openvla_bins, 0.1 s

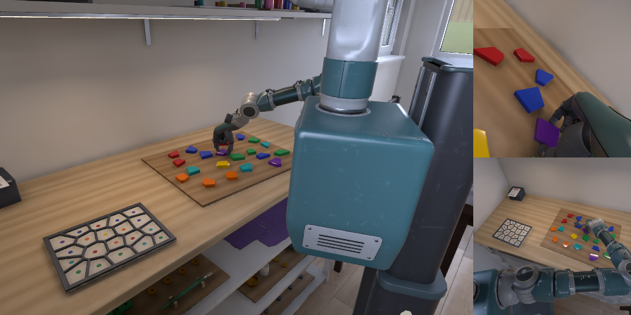R -51 -28 1186, -3 90 43, -81 -28 52, 21, tips 15 22 125, 15 72 126, 6 44 74, -10 40 66, -21 39 60. Base. Camera 503, 2 -91 -42

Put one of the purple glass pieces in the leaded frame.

128 128 128 128 128 128 54 128 128 128 128 127 128 128 128 128 128 128 128 128 128 128 128 128 128
